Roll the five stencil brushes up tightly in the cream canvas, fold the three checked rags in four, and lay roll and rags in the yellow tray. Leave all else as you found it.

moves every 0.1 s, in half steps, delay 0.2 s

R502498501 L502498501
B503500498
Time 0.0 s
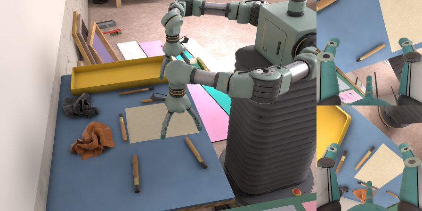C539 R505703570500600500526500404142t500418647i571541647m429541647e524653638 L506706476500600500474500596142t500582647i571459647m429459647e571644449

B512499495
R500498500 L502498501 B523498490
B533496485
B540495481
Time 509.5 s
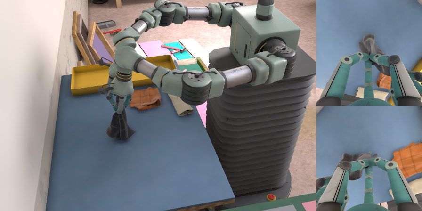C539 R442701527475597496575522562000t500492643i506502642m490504644e498640587 L447701498475597496409478536001t500509643i507495643m495494642e521652462

hold
R503496504
hold
hold
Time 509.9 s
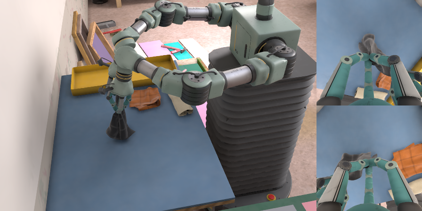C539 R442701527475597496575522563000t500492643i506502642m490504644e498640587 L447702498475597497409478536001t500509643i507495643m495494642e521653462

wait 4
R504498502
Rt500508496i489496493m515493491
Rt500499499i498501498m506498496
Rt500487502i511508503m493505501
Rt500481504i517512505m487509503
Rt500483503i517511504m485509503
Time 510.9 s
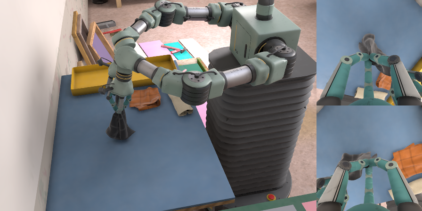C539 R442701527475597496575522563002t500491643i507502642m490505644e498640587 L447701498475597497409478536001t500509643i507495643m495494642e521653462

Rt500492501i510506502m491506502
Ri504502501m496502501
hold
hold
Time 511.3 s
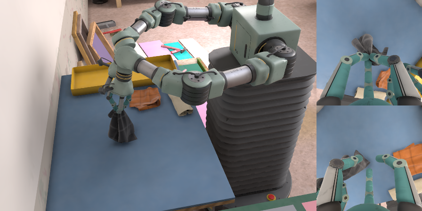C539 R442701527475597496575522563038t500473646i523513646m477513646e498640587 L447702498475597497409478536001t500509643i507495643m495494642e521653462

hold
Ri499500500
hold
hold
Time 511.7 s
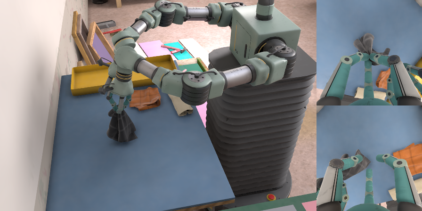C539 R442701527475597496575522563039t500473646i524514647m476514647e498640587 L447702498475597497409478536001t500509643i507495643m495494642e521653462

hold
R505494512497496501500 L504492502
R508490523496490500500 L505488503
R512484536491482500500 L509480505
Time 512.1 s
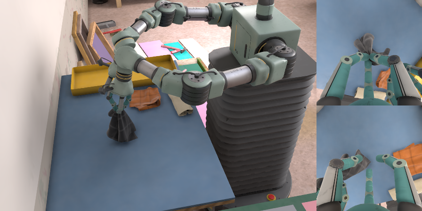C539 R442701527475597496575522563038t500473646i523514647m476514647e498640587 L447702498475597497409478536001t500509643i507495643m495494642e521653462

R515480547488476500500 L511476506
R519478554486472501500 L511470504
R521476557484468500500 L513466505
R523480549483466502500 L516464504499500502500
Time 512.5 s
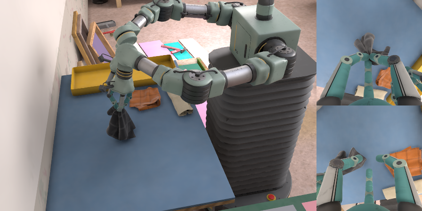C539 R444699533476596488567526570038t500473646i523514647m476514647e496639598 L448699499475597497409478536001t500509643i507495643m495494642e521651462

R525486541482466504500 L520462504501500503500
R528494527484468505500 L524462506502500505500
R529500518484468505500 L527458505503500506500
R529504509483468506500 L528458506502500508500
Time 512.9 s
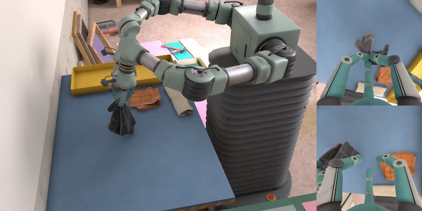C539 R448696541478594473551535579038t500473646i523514647m476514647e496639616 L451693499474596497410477536001t500509643i507495643m495494642e522648460

R528506506482468508500 L528458506502500508500
R531508506481468510500 L527460508502502508500
R531508506481470510500 L528458506502502508500
R531508506481470510500 L528458506502500508500
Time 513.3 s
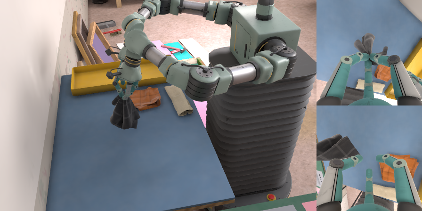C539 R453697542480589459533545583038t500473646i523514647m476514647e496644628 L455686500469595498411472536001t500509643i507495643m496494642e525645456

R529506505482470513500 L528458506502500508500
R529506505481470514500 L528458506502500508500
R529508505481472514500 L528458506502500508500
R529508505481472514500 L528458506504500509500
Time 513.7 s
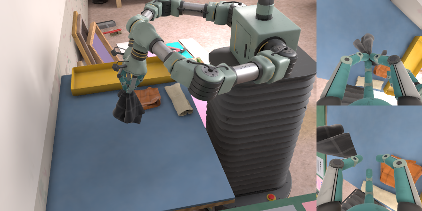C539 R458699542483582446513556582038t500473646i523514647m476514647e498651637 L460678501464593500413466536001t500509643i507495643m496494642e528641453

R529508505480472516500 L528458506504500509500
R532508504480474519500 L527458508502502508500
R532508504480474519500 L527460508502502508500
R531508506480476519500 L528458506502500508500
